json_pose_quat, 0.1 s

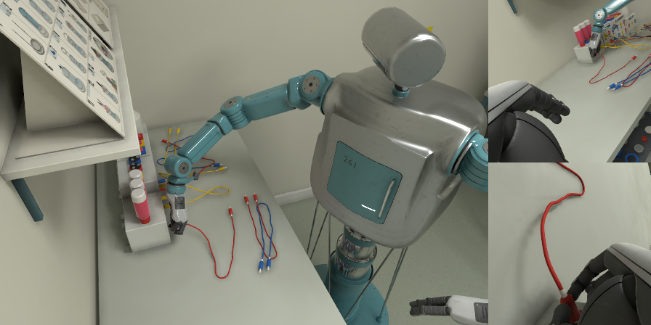R 517 -422 46, 30 -31 -90, 33 92 -20, 3, tips 22 35 106, 18 61 109, 7 45 63. L 292 327 250, -18 -34 -92, -64 75 -15, 96, tips 15 12 123, 21 -106 124, 4 -106 125. Base. Camera 854 321 978, -51 -57 -64, -74 67 0
{"right": {"position": [0.517, -0.422, 0.046], "rotation": [0.176, 0.145, 0.965, -0.132], "gripper": 0.003, "thumb": [0.022, 0.035, 0.106], "index": [0.018, 0.061, 0.109], "middle": [0.007, 0.045, 0.063]}, "left": {"position": [0.292, 0.327, 0.250], "rotation": [0.143, 0.325, -0.926, 0.131], "gripper": 0.096, "thumb": [0.015, 0.012, 0.123], "index": [0.021, -0.106, 0.124], "middle": [0.004, -0.106, 0.125]}, "base": [0.000, 0.000, 0.000]}

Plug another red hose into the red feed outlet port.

{"right": {"position": [0.514, -0.422, 0.046], "rotation": [0.166, 0.168, 0.962, -0.139], "gripper": 0.010, "thumb": [0.021, 0.029, 0.107], "index": [0.017, 0.066, 0.108], "middle": [0.007, 0.044, 0.066]}}
